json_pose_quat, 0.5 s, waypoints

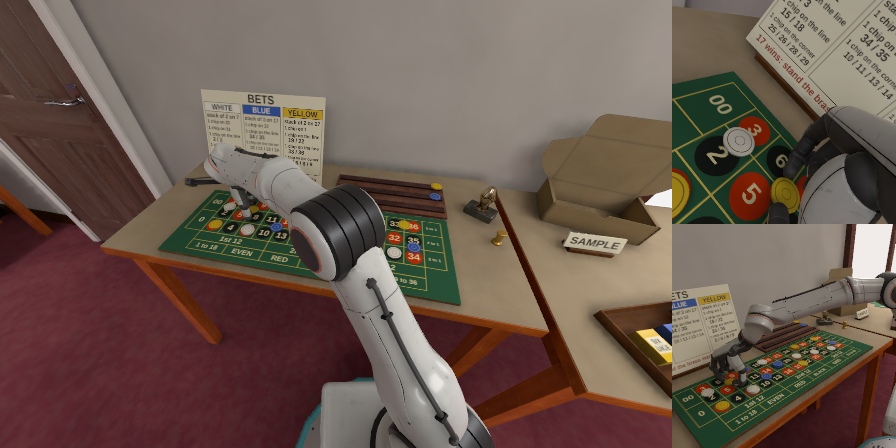R 686 446 10, 1 0 -100, 100 9 1, 20, tips 24 37 155, 25 94 157, 9 63 93, -14 59 83, -30 58 75. Base. Camera 24 157 565, 73 -1 -69, -2 -100 0
{"arm": {"position": [0.686, 0.446, 0.010], "rotation": [0.001, 0.674, 0.739, 0.003], "gripper": 0.020, "thumb": [0.024, 0.037, 0.155], "index": [0.025, 0.094, 0.157], "middle": [0.009, 0.063, 0.093], "ring": [-0.014, 0.059, 0.083], "little": [-0.030, 0.058, 0.075]}, "base": [0.000, 0.000, 0.000]}

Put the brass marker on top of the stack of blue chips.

{"arm": {"position": [0.669, 0.420, 0.053], "rotation": [0.001, 0.700, 0.714, 0.002], "gripper": 0.022, "thumb": [0.024, 0.036, 0.155], "index": [0.023, 0.097, 0.157], "middle": [0.009, 0.062, 0.104], "ring": [-0.015, 0.059, 0.090], "little": [-0.030, 0.056, 0.084]}}
